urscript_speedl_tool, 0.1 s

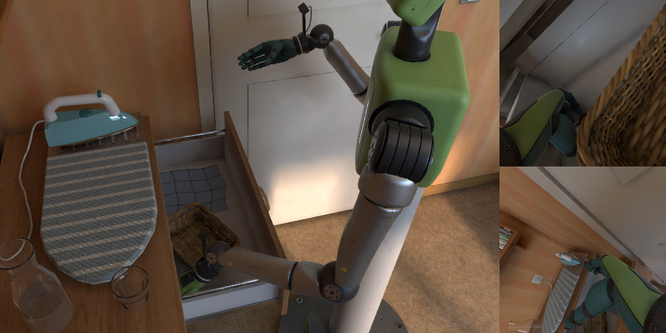R 16 691 1203, -67 13 -73, -67 31 68, 96, tips 15 -12 123, 21 106 124, 4 106 125, -13 107 122, -28 104 102. L -187 1179 690, -2 100 0, 95 1 32, 9, tips 17 -30 106, 18 -64 107, 6 -45 63, -10 -42 56, -22 -42 51. Camera 1175, 0 68 73, 100 0 0

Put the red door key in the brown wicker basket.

speedl(in_tool([0.000, 0.000, 0.000, 0.00, 0.00, 0.00]), a=5) # right
rq_move(0) # right
set_thumb([0.000, 0.000, 0.000]) # right
set_index([0.000, 0.000, 0.000]) # right
set_middle([0.000, 0.000, 0.000]) # right
set_ring([0.000, 0.000, 0.000]) # right
set_little([0.000, 0.000, 0.000]) # right
speedl(in_tool([0.004, 0.000, -0.015, 0.00, 0.00, 0.00]), a=5) # left
rq_move(255) # left
set_thumb([0.000, 0.000, 0.000]) # left
set_index([0.000, 0.000, 0.000]) # left
set_middle([0.000, 0.000, 0.000]) # left
set_ring([0.000, 0.000, 0.000]) # left
set_little([0.000, 0.000, 0.000]) # left
